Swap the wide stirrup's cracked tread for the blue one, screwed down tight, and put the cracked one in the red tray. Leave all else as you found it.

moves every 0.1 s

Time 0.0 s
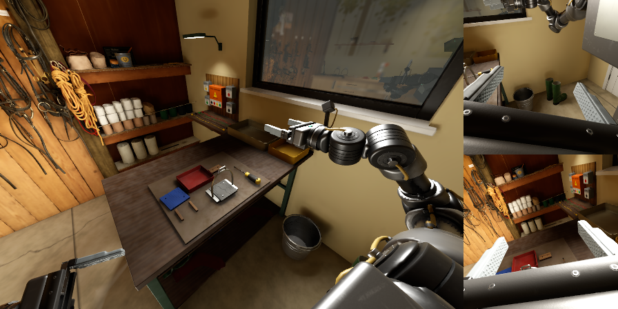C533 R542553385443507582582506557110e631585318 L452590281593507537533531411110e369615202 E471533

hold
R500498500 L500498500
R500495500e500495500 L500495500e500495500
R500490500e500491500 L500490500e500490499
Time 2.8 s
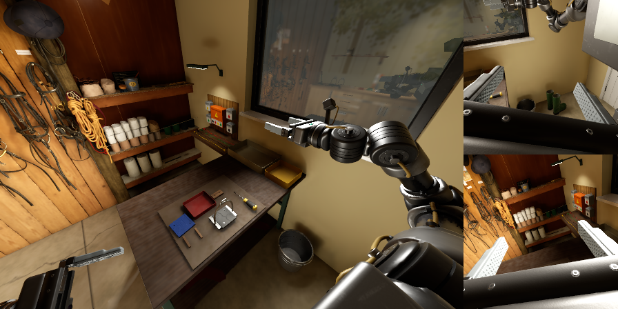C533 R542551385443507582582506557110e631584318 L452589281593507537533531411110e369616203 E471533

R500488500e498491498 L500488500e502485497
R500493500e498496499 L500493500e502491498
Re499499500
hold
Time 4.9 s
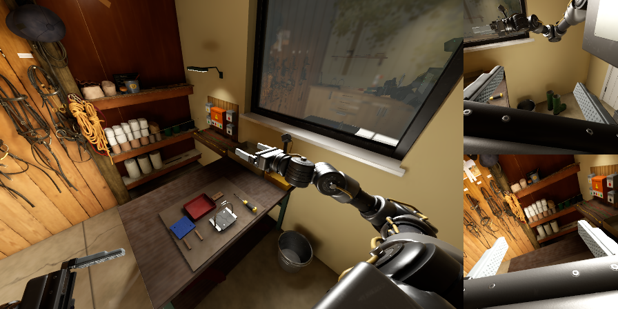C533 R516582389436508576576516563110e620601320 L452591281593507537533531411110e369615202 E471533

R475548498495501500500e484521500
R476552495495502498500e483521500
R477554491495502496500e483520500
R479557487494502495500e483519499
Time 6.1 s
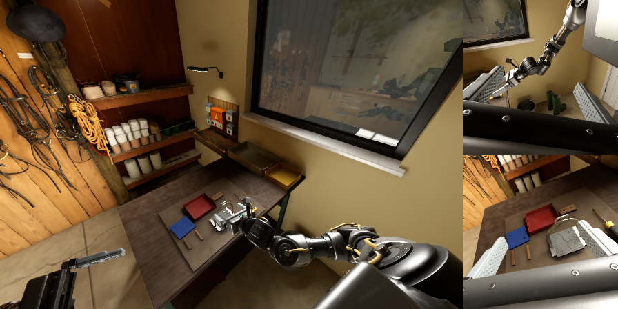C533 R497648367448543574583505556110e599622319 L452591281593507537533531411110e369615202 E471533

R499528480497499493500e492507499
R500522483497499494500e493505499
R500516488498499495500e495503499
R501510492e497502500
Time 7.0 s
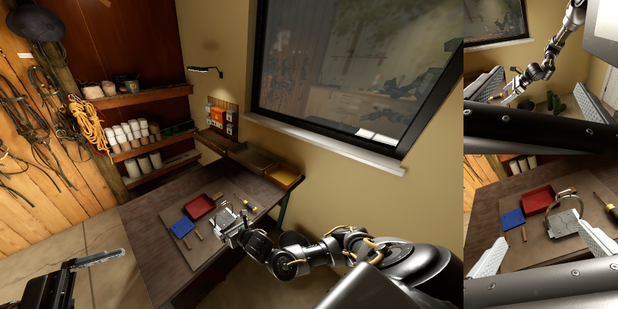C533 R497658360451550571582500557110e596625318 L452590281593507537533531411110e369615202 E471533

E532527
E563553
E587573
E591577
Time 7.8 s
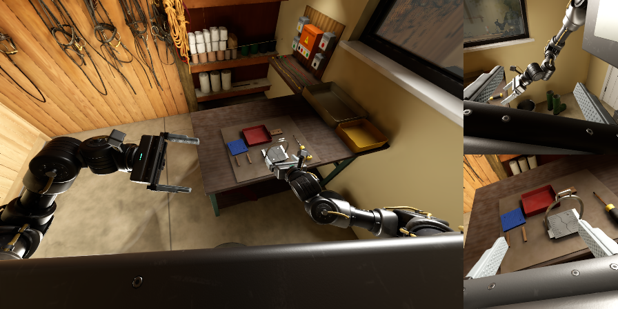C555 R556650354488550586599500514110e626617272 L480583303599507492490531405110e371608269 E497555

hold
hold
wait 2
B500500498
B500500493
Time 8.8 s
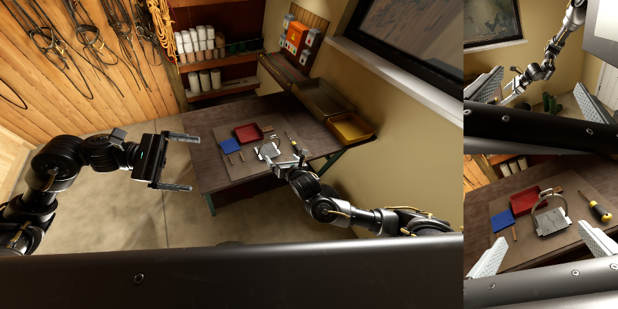C555 R556650353488550586599500514110e626617274 L480583303599507492490531405110e371608268 E498555

B500500452
R501500499 L501500500 B500500445
B500500439
B500500434
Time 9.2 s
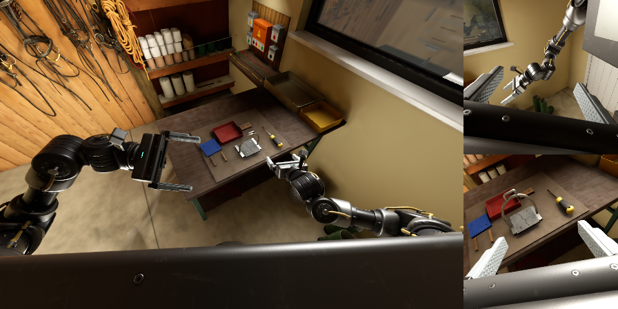C555 R556650353488550586599500514110e625617275 L480583303599507492490531405110e370608267 E498555

B500500428
R501500500 B500500425
B500500421
B500500420
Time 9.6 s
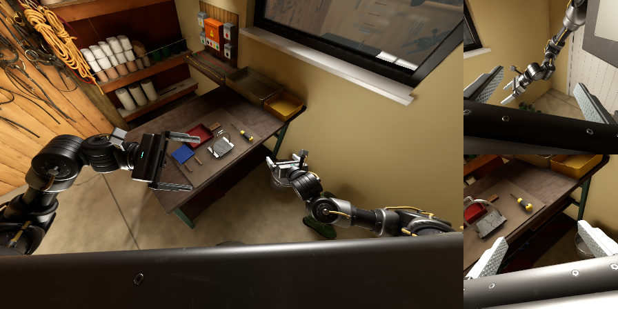C555 R556650353488550586599501514110e625617275 L480583303599507492490531405110e370608266 E498555

B500500420
B500500418
B500500418
B500500421
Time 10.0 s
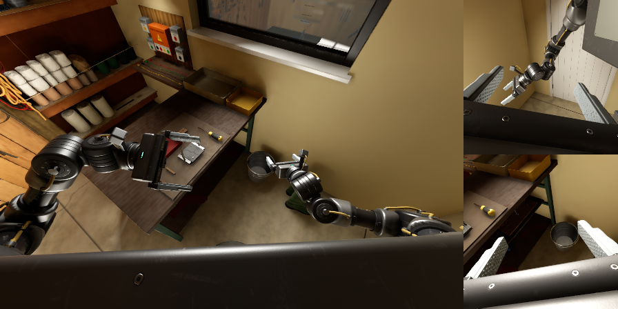C555 R556650353488550586599501514110e625617275 L480583303599507492490531405110e370608266 E498555

B500500424
B500500427
B500500431
B500500435
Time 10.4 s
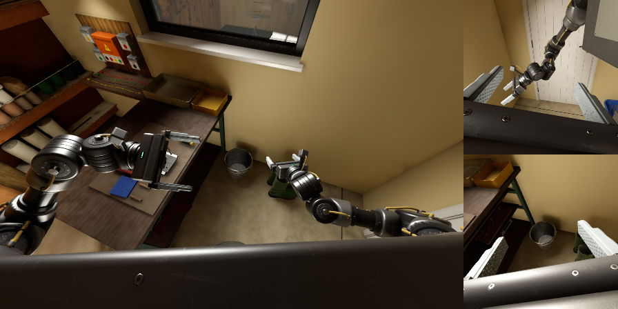C555 R556650353488550586599501514110e626617275 L480583303599507492490531405110e370608267 E498555

B500500442
B500500448
B500500456
R499499500 B500500463
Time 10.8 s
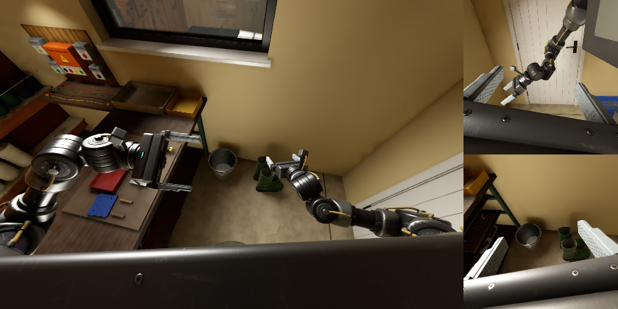C555 R556650353488550586599501514110e626617273 L480583303599507492490531405110e371608268 E498555

B500500472
R499500500 B500500480
R499500500 B500500489
R498500500 L499500499 B501500496
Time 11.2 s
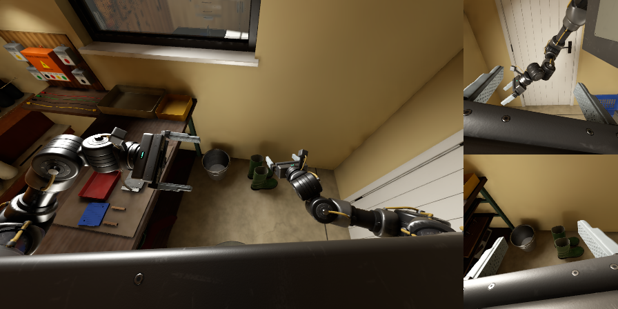C555 R556650353488550586599501514110e626617272 L480583303599507492490531405110e371608270 E498555

B507500500
B517500501
B527500501
B536500501
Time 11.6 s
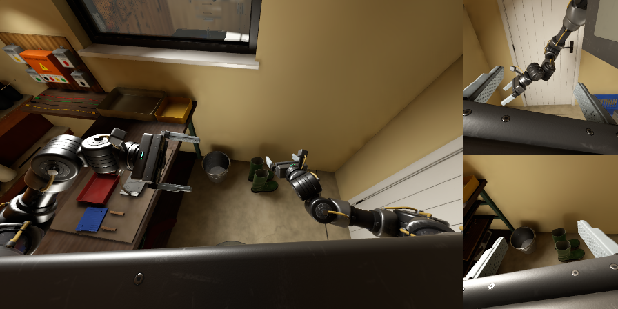C555 R556650354488550586599500514110e626618271 L480583303599507492490531406110e371608269 E498555

L500501506 B544500500
B552500500
R500500501 B558500500
B562500501
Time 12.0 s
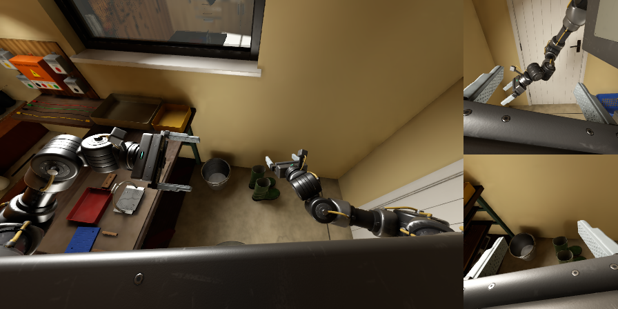C555 R556650354488550586599500514110e626618269 L480583303599507492490531405110e371608267 E498555

B566500500
B568500500
B568500500
B566500501
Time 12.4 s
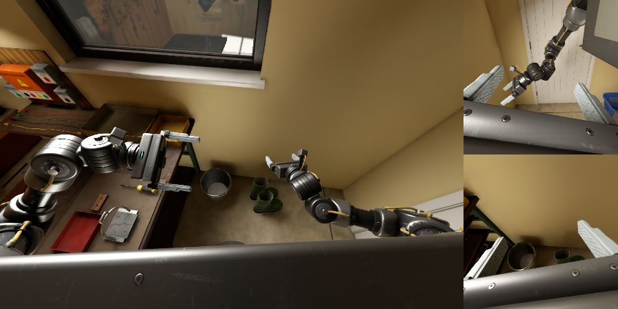C555 R556650353488550586599501514110e626617268 L480583303599507492490531405110e371608266 E498555

B564500500
B560500500
B555500500
B548500500
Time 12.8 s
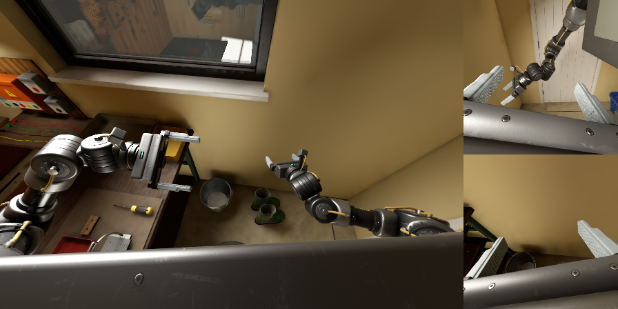C555 R556650353488550586599501514110e626617268 L480583303599507492490531405110e371608267 E498555

B541500500
B532500500
B522500501
B513500500
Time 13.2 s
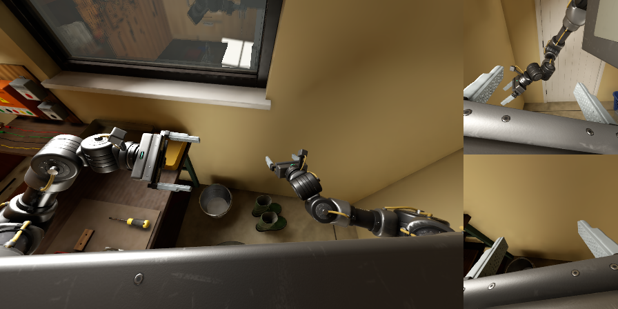C556 R556651353488550586599501514110e626617270 L480583303599507491490531405110e371608268 E498555

B505500501
B500500505
B499500513
B500500521
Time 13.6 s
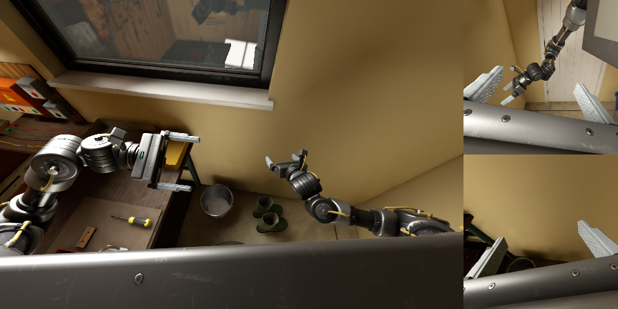C555 R556650354488550586599501514110e626617271 L480583303599507492490531406110e371608272 E498555

B500500529
L498501502 B500500536
R499500501 B500500542
B500500548
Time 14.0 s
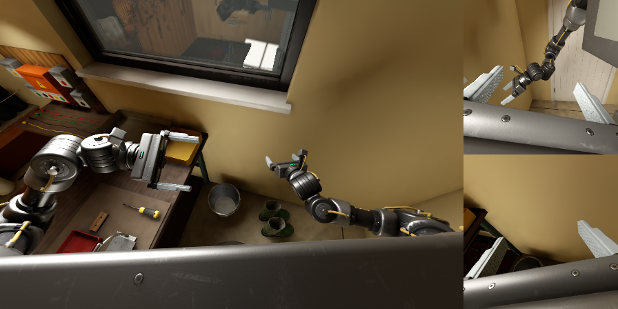C555 R556650353488550586599501514110e627617269 L480583303599507492490531405110e372608272 E498555

R499499499 B500500555
B500500561
L499500500 B500500565
B500500570
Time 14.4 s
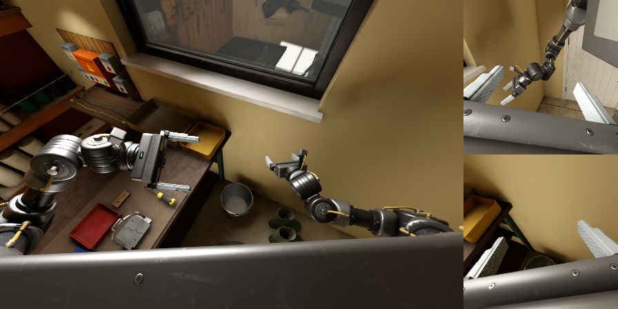C555 R556650353488550586599501514110e627618268 L480583303599507492490531405110e372608273 E498555

R499500500 B500500574
B500500576
B500500579
B500500581
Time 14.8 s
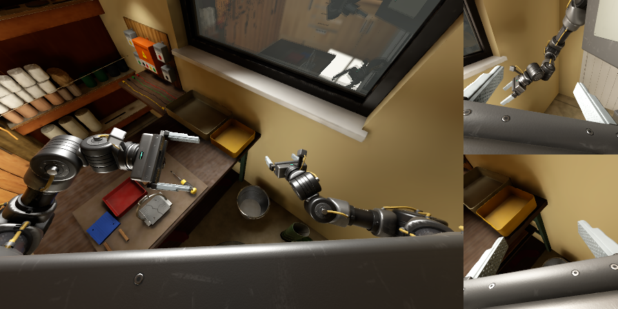C555 R555650354488550586599500514110e627618268 L480583303599507492490531405110e372608274 E498555

B500500583
B500500584
B500500583
B500500582
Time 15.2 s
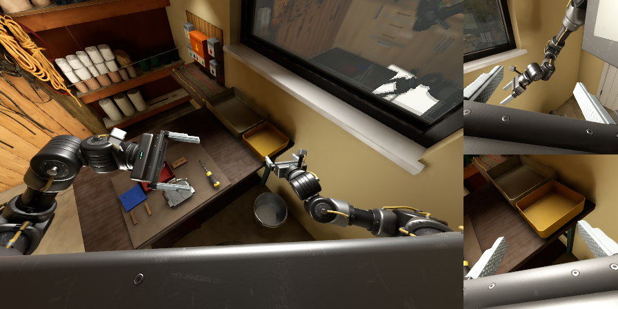C555 R555650354488550586599500514110e627618268 L480583303599507492490531405110e373608274 E498555

B500500580
B500500578
B500500576
B500500572
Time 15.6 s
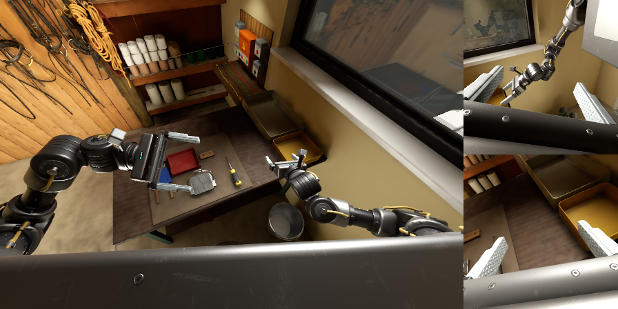C555 R555650354488550586599500514110e627618268 L480583303599507492490531405110e372608273 E498555

B500500567
B500500562
B500500558
B500500552
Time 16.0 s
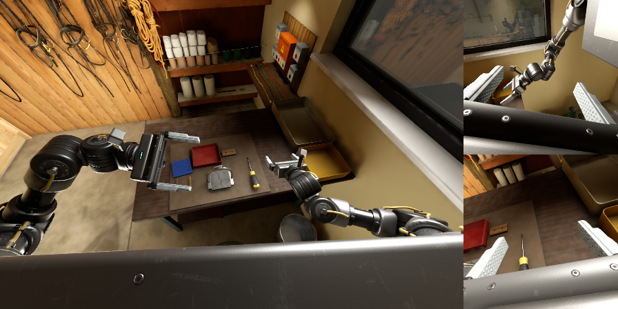C555 R555650354488550586599500514110e627618270 L480583303599507492490531405110e372608272 E498555

R501500499 B500500544
B500500537
B500500531
R501500500 B500500523
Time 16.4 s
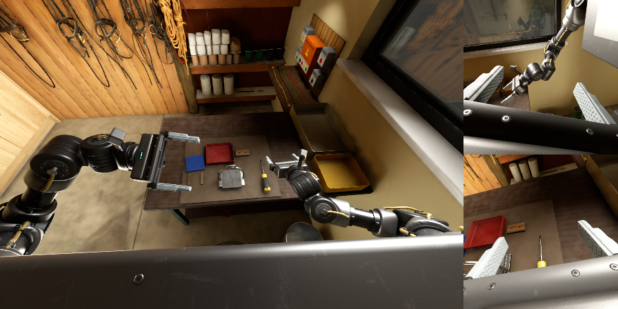C555 R556650353488550586599500514110e626618271 L480583303599507492490531405110e372608271 E498555

L501500500 B500500516
R502500500 L502500500 B500500509
hold
hold
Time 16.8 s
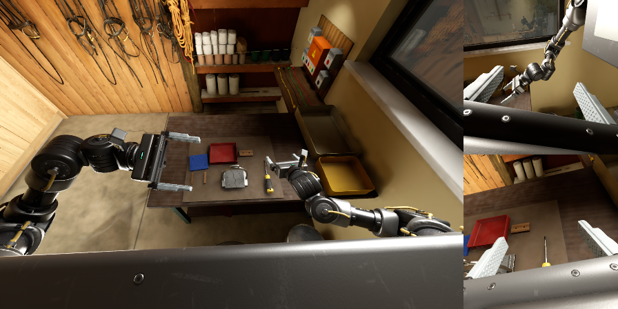C555 R556650353488550586599500514110e626617272 L480583303599507492490531405110e371608270 E498555

hold
hold
hold
R499504498501500500500 L501504502500498500500
R499509495503501500500 L503509505499496501500
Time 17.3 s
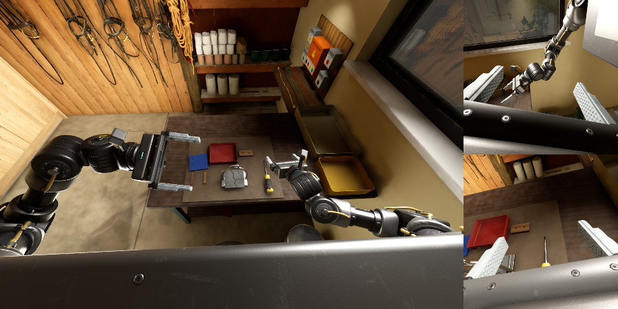C555 R556651353488550586599500514110e626618271 L481584304599507493491531405110e371608269 E498555

R498517489506501501500 L505517510497493502500
R497525484508501501500 L507524515496489503500
R497531481510502501500 L510531519496486503500
R496535479512503501500 L511535522495484503500
